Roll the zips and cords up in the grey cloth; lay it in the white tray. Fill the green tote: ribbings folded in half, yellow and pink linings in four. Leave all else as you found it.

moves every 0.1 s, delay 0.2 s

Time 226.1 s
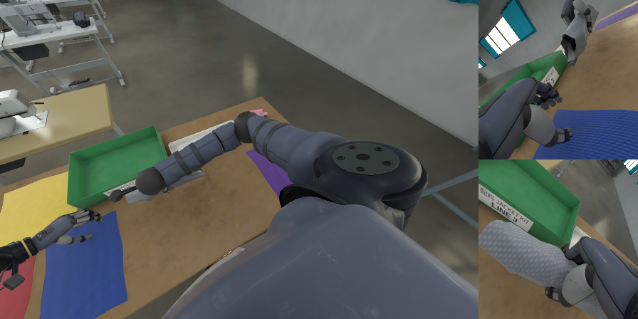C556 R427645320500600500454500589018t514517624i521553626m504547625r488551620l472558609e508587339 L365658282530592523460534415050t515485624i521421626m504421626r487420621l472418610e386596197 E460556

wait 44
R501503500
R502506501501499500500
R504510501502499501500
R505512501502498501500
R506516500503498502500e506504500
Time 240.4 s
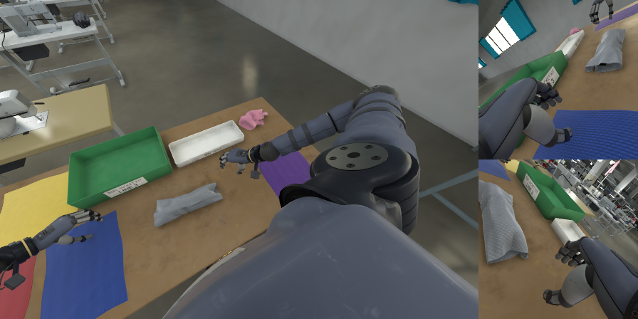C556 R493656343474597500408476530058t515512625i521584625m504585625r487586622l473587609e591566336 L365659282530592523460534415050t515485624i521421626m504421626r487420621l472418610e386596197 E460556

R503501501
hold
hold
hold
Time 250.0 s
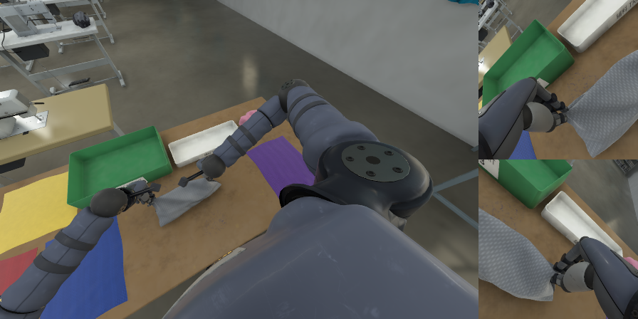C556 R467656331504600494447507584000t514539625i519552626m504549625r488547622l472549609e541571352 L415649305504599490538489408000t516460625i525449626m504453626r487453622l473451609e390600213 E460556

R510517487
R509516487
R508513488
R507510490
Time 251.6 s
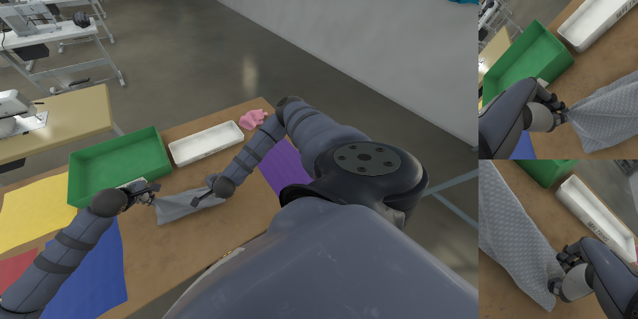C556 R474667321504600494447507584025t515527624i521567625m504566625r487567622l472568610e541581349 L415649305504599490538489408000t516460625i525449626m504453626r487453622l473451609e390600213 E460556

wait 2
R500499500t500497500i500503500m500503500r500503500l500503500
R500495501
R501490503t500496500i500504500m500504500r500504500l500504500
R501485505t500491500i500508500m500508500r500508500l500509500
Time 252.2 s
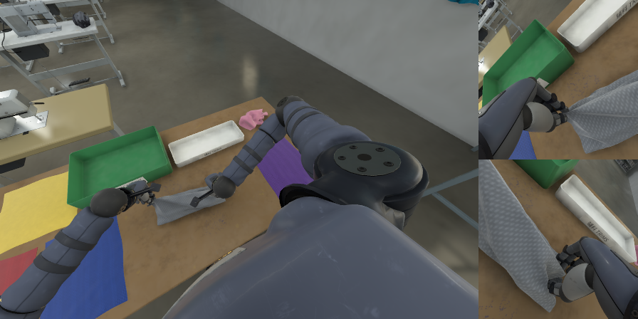C556 R474667321504600494447507584028t515525624i521568626m504568625r487569622l472571609e541580349 L415649305504599490538489408000t516460625i525449626m504453626r487453622l473451609e390600213 E460556

R500481507t500496500i500503500m500504500r500504500l500504500
R499482509t500490500i500510500m500510500r500510500l500508500e505485505
R497485510t500490500i500510500m500510500r500510500l501507500e503486505
R497490510
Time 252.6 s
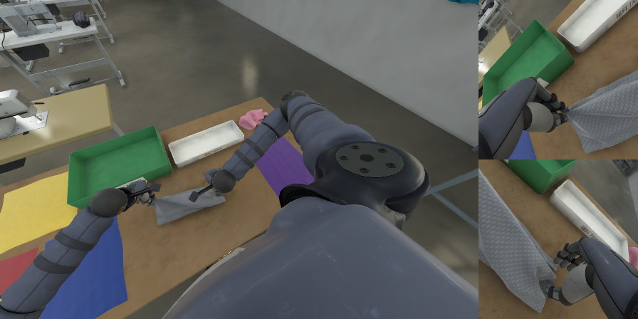C556 R474660324504600494447507584041t515519624i521575626m504575625r487576622l472577609e544575351 L415649305504599490538489408000t516460625i525449626m504453626r487453622l473451609e390600213 E460556

R498494508l500505500
R499497505l499503500
R500499502
Rl500501500
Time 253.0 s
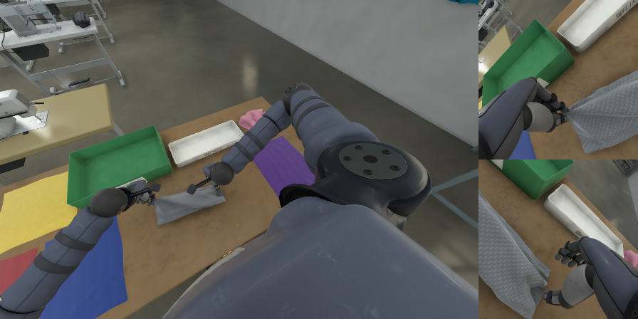C556 R473656328504600494447507584059t515510624i521584626m504584625r487584622l473586609e545572352 L415649305504599490538489408000t516460625i525449626m504453626r487453622l473451609e390600213 E460556

hold
Rt500505500i500497500m500496500r500496500l500497500
R499500501500501500500t500513500i500489500m500488500r500488500l500489500
R498500503500503500500i500489500m500488500r500488500
R497501505501505501500t500511500i500488500m500488500r500488500l500490499
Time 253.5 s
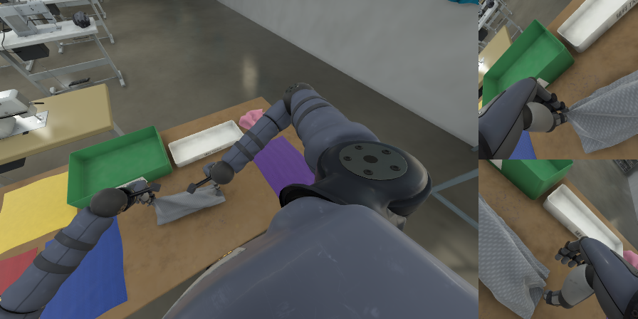C556 R473656328504600494447507585051t515514624i521580626m504580625r487580622l472582610e545572352 L415649305504599490538489408000t516460625i525449626m504453626r487453622l473451609e390600213 E460556

R496503506502506501500t501502500i500498500m500499500r500494500l500494500
R496505506502506501500t501508498i500495498m500498499l500495500
R496506506501506501500t500502500i500498500m500498500
R496510505501506500500t500505499i500494499m500496499
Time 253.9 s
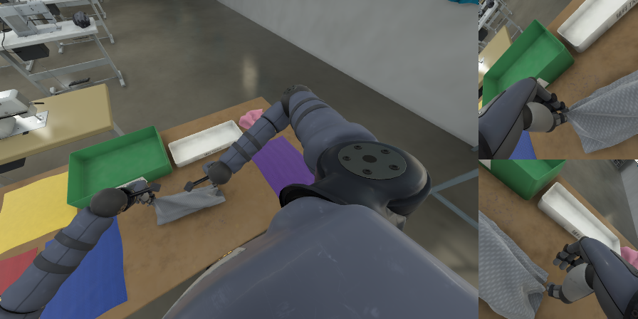C556 R471657330502600496454505589033t515523624i521571625m504571625r487569622l472572609e543574351 L415649305504599490538489408000t516460625i525449626m504453626r487453622l473451609e390600213 E460556

R496514504501505500500t500499501i500499501m500498501
R497516502t500504500i500498500m500499500e492508497
R498515501t501509498i500496499m500498499e494506497
R499512499t500499500i500501500m500501500e496505498
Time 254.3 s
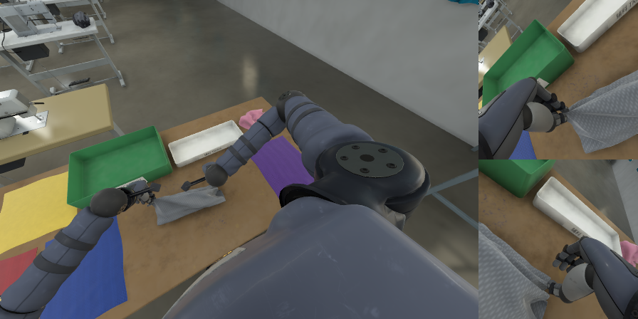C556 R470663332502600497460504592026t515527624i521567625m504568625r487569622l472571609e540578350 L415649305504599490538489408000t516460625i525449626m504453626r487453622l473451609e390600213 E460556

R500509499m500501500
R501507499
R501507499
R501506499
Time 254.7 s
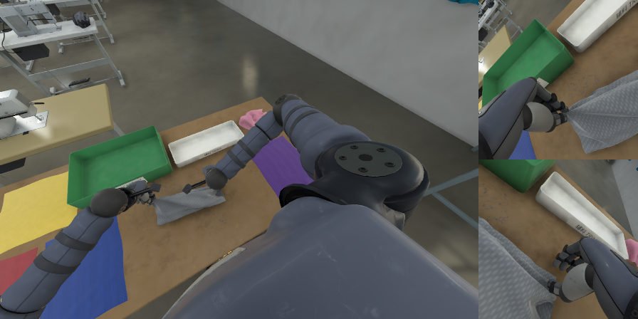C556 R470668332502600497460504592027t515526624i521568625m504569625r487569622l472571609e539580349 L415649305504599490538489408000t516460625i525449626m504453626r487453622l473451609e390600213 E460556

R500505499
R500504499
R501503499t500502500i500497500m500497500r500497500l500497500
Rt500503500m500499500r500494500l500494500
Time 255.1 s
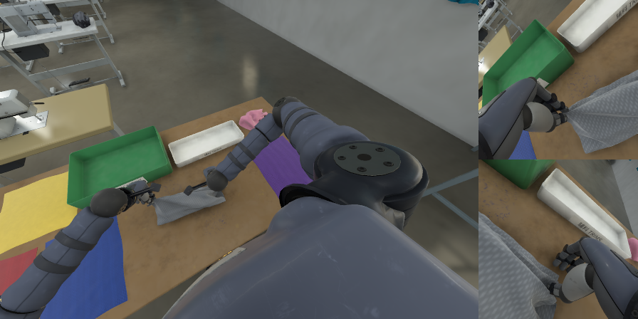C556 R470670332502600497460504591027t515526624i521568625m504569625r487569622l472571609e538581349 L415649305504599490538489408000t516460625i525449626m504453626r487453622l473451609e390600213 E460556

R501500499t500502500i500497500m500498500r500496500l500497500
R501500498t500503500i500496500m500496500r500496500l500497500
R501500498t500503500i500495500r500495500l500496500
R501500498i500495500m500495500
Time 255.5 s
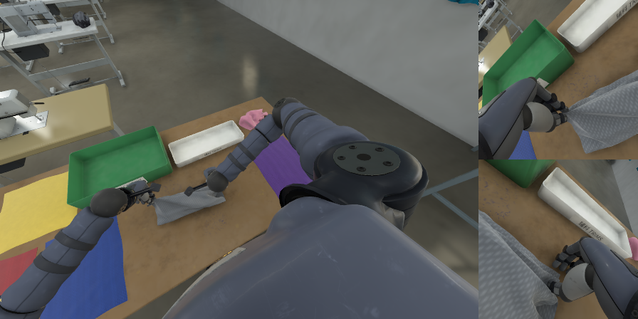C556 R470670331502600497460503592022t515528624i521565625m504566625r487564622l472566609e539582348 L415649305504599490538489408000t516460625i525449626m504453626r487453622l473451609e390600213 E460556

R501500498t500503500i500495500m500495500r500494500l500494500
R502500498t500503500i500495500r500494500l500494500
R502499498i500495500m500495500r500494500l500494500
R501499498t500503501i500494500m500495500r500494500l500494500
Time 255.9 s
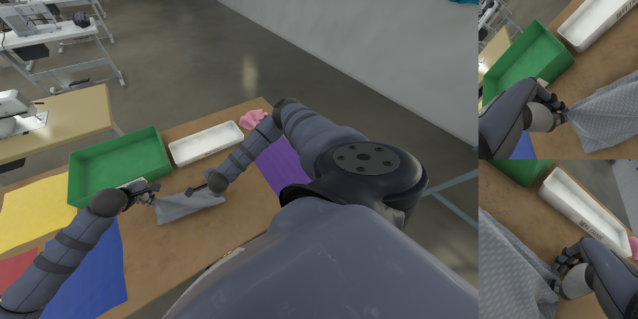C556 R470670330502600497460503592012t515532624i521558626m504560625r487557622l472560609e539582348 L415649305504599490538489408000t516460625i525449626m504453626r487453622l473451609e390600213 E460556

Rt500503501i500494500m500495500r500494499l500494500
Rt500504500i500494499m500495500r500494499l500494500
Rt500506500i500494499m500495500r500495500l500494500
Rt499506500i500495499m500495500r500497500
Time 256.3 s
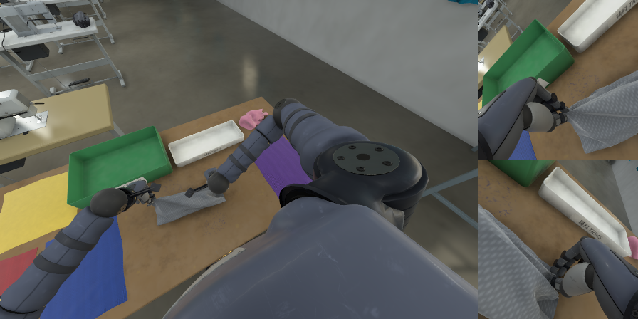C556 R471670330502600497460503592002t516535625i521552626m504554625r487550621l472553610e539582348 L415649305504599490538489408000t516460625i525449626m504453626r487453622l473451609e390600213 E460556

R500500500t499505500m500495500
Rt500507499m500495500
Rt500508499
hold
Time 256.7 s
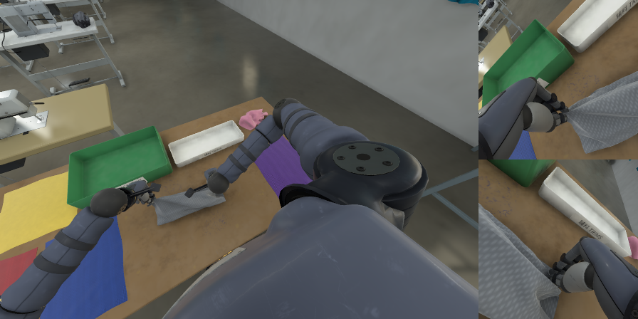C556 R471670330502600497460504592000t515539625i521549625m504549626r487547622l472549610e539582348 L415649305504599490538489408000t516460625i525449626m504453626r487453622l473451609e390600213 E460556

hold
Rt502513495i499493498m501495498
Rt503520491i498489495m501493496
R500498500t503522490i498488495
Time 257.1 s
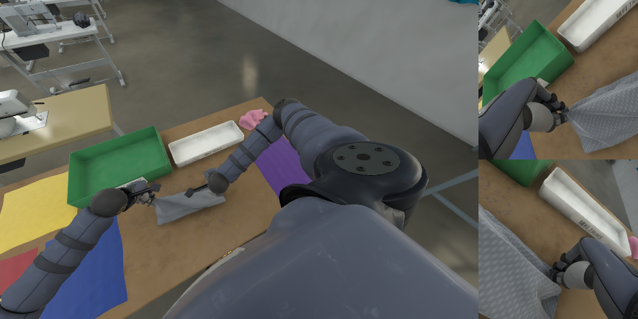C556 R471670330502600497460503592000t514542626i521550625m504548626r487547621l472549610e539582348 L415649305504599490538489408000t516460625i525449626m504453626r487453622l473451609e390600213 E460556

R500496501i499488495
R499492501500499500500
R499490501499499500500
R499488501499499500500e501490504
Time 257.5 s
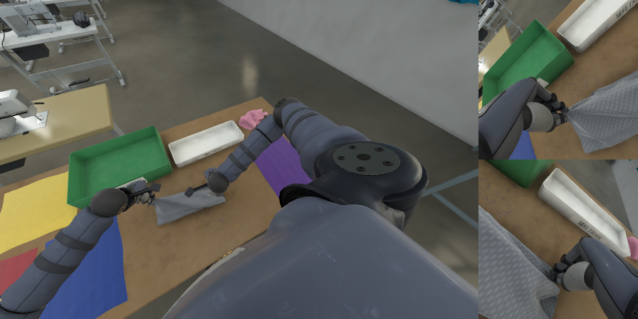C556 R471668330502600497459504591000t513543624i523547624m504548626r487547621l472549610e539581349 L415649305504599490538489408000t516460625i525449626m504453626r487453622l473451609e390600213 E460556

R499488501499499500500i497492496
R499489501
R499491501500499499500
R499493501t501497501i498504501m500503499r500504500l500504500
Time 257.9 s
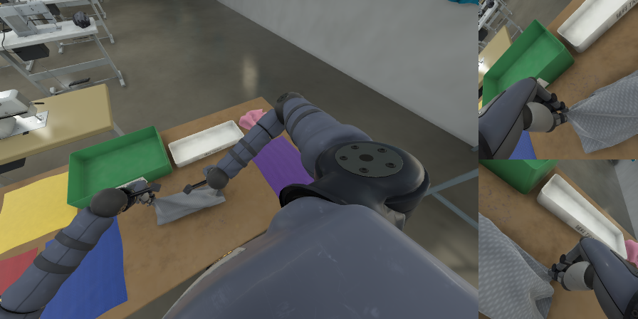C556 R470663330502600495458505591000t514546623i523546624m504547626r487547621l472549610e540578350 L415649305504599490538489408000t516460625i525449626m504453626r487453622l473451609e390600213 E460556

R500495500500499500500
R500497500t502501500i497500500m500501499
Rt502507498i498495498m500498499
Rt502501500i499497499m500499500
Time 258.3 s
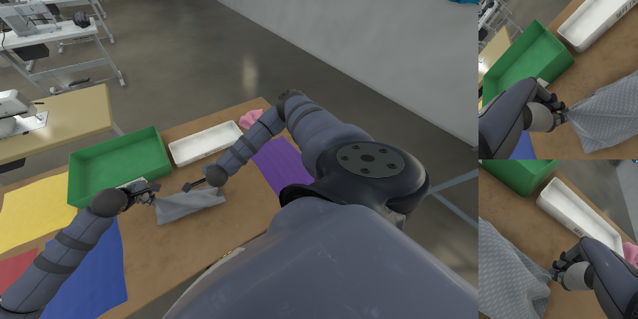C556 R470661331502600496457505590000t513546623i522551626m504551625r487551621l472552610e541576350 L415649305504599490538489408000t516460625i525449626m504453626r487453622l473451609e390600213 E460556

Rt501499500i500498499
Rt501498500i500499500m500500499
hold
hold
Rt501500499i500498499
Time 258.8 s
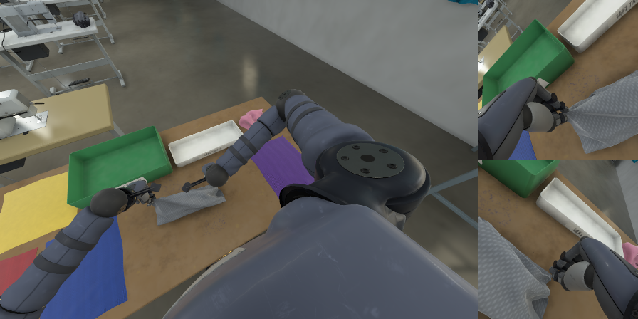C556 R470661331502600496457505590000t513546623i522552626m503551625r487551621l472553610e541576350 L415649305504599490538489408000t516460625i525449626m504453626r487453622l473451609e390600213 E460556

hold
hold
R499502498502500501500t501500500i500499500m500500501l500501500
R499504496504500502500t500494501i501504501m499505501r500504500l500505500
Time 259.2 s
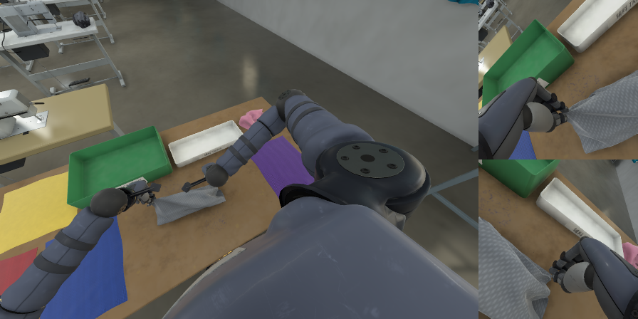C556 R470661331502600496457505590000t513545622i522551626m503551625r487551621l472553610e541576350 L415649305504599490538489408000t516460625i525449626m504453626r487453622l473451609e390600213 E460556

R500507495504500502500t500485501i501512501m499513502r500507500l500509500
R501509496t500481501i500514500m499515501r500512500l499513500
R502510498i500514500m501512500r501509500l500511500
R501511499i499508499m501506499r500509500
